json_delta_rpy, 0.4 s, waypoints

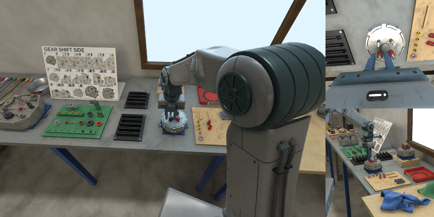R 427 300 98, 0 0 -100, 30 -95 0, 26. Base. Head 21 46. Camera -1 179 616, 65 24 -72, 35 -94 0

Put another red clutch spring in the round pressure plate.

{"arm": {"position": {"x": 3.5, "y": -10.6, "z": 30.9}, "rotation": {"roll": 0.0, "pitch": -0.1, "yaw": 0.0}}, "head": {"pan": -0.1, "tilt": 0.0}}
